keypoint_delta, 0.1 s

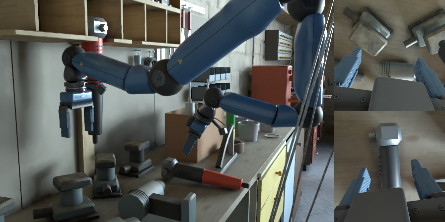R 85 325 1279, -37 87 33, 34 -21 92, 74. L -279 215 1049, 0 100 0, 46 0 89, 94. Camera 475, 0 15 99, 100 0 0

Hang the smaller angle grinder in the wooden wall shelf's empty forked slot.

R494522487519509511525499507 L500500500
